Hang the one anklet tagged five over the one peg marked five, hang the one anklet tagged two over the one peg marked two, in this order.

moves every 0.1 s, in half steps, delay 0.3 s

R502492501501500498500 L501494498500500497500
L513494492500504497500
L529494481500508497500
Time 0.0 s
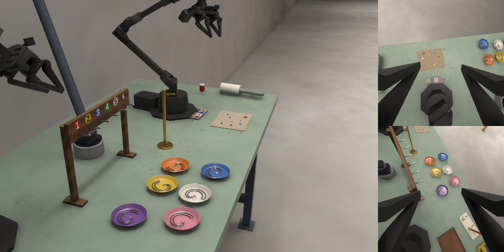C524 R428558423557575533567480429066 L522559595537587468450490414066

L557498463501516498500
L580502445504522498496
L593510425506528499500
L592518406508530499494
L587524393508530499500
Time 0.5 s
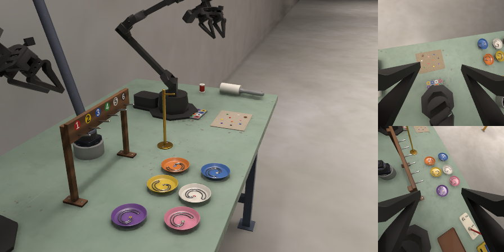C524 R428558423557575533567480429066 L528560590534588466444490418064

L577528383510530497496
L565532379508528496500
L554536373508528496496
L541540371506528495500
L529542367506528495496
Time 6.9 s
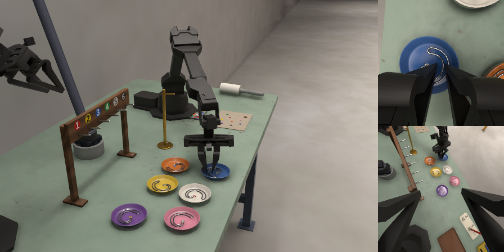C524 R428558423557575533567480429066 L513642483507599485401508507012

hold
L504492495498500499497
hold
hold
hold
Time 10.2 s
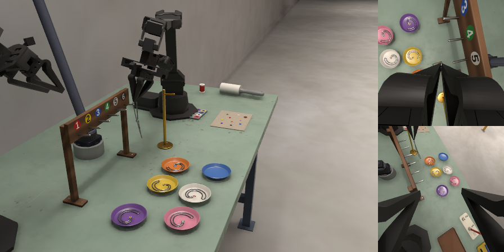C524 R428558423557575533567480429066 L459587488477594474417495555001

hold
hold
hold
hold
hold
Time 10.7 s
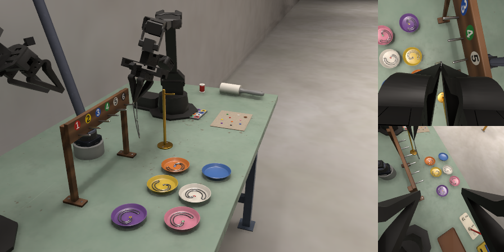C524 R428558423557575533567480429066 L459587488477594474417494555001

hold
hold
hold
hold
hold
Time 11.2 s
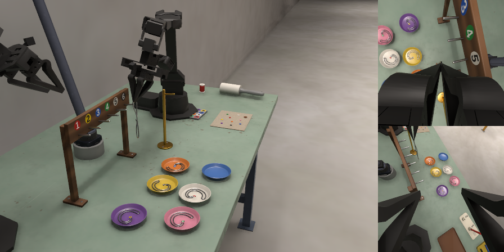C524 R428558423557575533567480429066 L459587488477594474417494555001

hold
hold
hold
hold
hold
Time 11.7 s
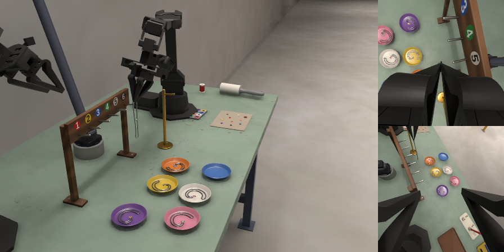C524 R428558423557575533567480429066 L459587488477594474417494555001

hold
hold
hold
hold
hold
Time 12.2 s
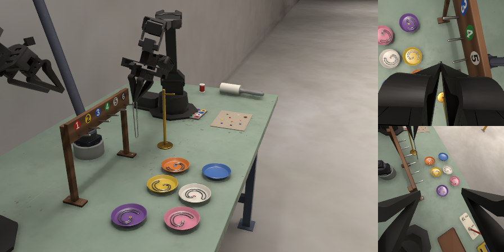C524 R428558423557575533567480429066 L459587488477594474417494555001

hold
hold
hold
hold
hold
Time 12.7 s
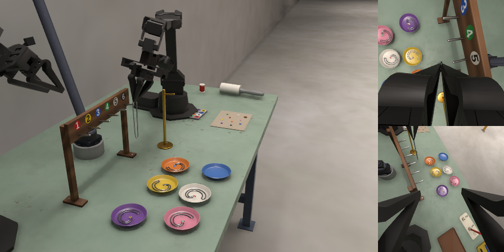C524 R428558423557575533567480429066 L459587488477594474417494555001

hold
hold
hold
hold
hold
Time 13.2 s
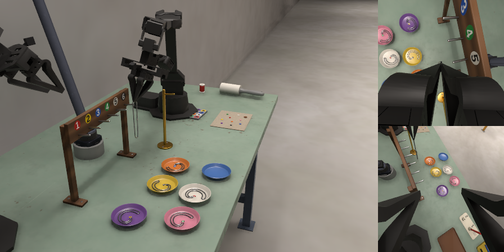C524 R428558423557575533567480429066 L459587488477594474417494555001

hold
hold
hold
hold
hold
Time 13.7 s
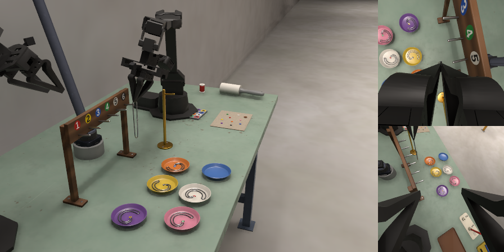C524 R428558423557575533567480429066 L459587488477594474417494555001

hold
hold
hold
hold
hold
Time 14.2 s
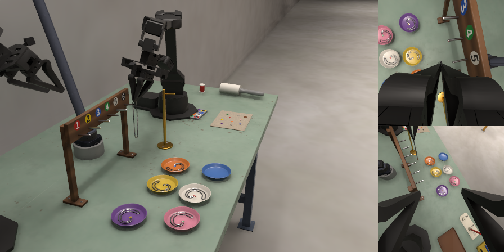C524 R428558423557575533567480429066 L458587488477594474417494555001

hold
hold
hold
hold
hold
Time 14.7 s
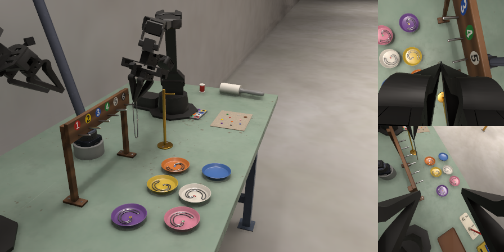C524 R428558423557575533567480429066 L458587488477594474417494555001

hold
hold
hold
hold
hold
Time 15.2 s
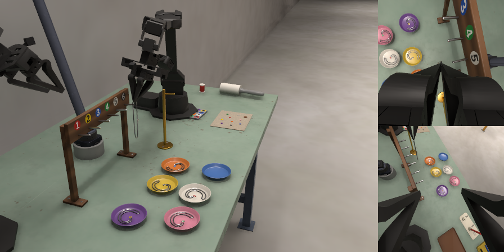C524 R428558423557575533567480429066 L458587488477594474417494555001

hold
hold
hold
hold
hold
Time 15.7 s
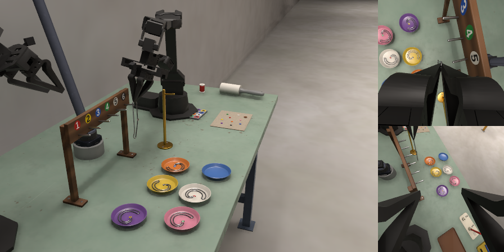C524 R428558423557575533567480429066 L458587488477594474417494555001

hold
hold
hold
hold
hold
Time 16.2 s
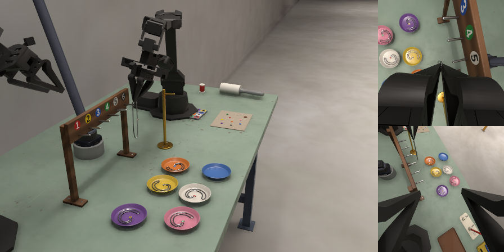C524 R428558423557575533567480429066 L458587488477594474417494555001

hold
hold
hold
hold
hold
